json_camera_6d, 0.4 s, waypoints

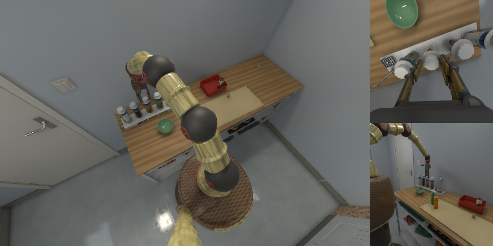R -306 -191 1043, -1 47 88, -98 18 -11, 52. Base. Camera 1055, 0 -47 -88
{"arm": {"position": [-0.306, -0.191, 1.043], "rotation": [0.210, 0.865, -0.455, -0.978, 0.180, -0.110], "gripper": 0.052}, "base": [0.000, 0.000, 0.000]}

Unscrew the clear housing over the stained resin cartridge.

{"arm": {"position": [-0.306, -0.190, 1.044], "rotation": [-0.633, 0.684, -0.364, -0.774, -0.563, 0.290], "gripper": 0.052}, "base": [0.000, 0.000, 0.000]}
